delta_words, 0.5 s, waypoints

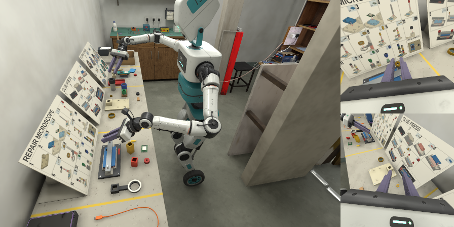R -395 551 1205, -30 64 -71, -92 0 39, 39. L -298 660 636, -84 55 5, 6 1 100, 19. Base. Camera 1596, 3 60 80, 100 -5 0

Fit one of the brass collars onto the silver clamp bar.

R right 0 L left 9 down 12 near 6 tipaway 0 close 19 B500500500
